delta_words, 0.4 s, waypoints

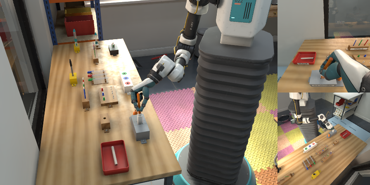R -6 675 852, -4 79 -62, -100 0 7, 0, tips 16 38 123, 17 50 124, 6 45 65, -10 42 57, -22 41 52. Base. Camera 804, -1 57 82, 100 1 0

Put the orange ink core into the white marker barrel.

R left 1 down 5 tipaway 0t499502500i500499500m500499506r500498506l501498505 B500500500
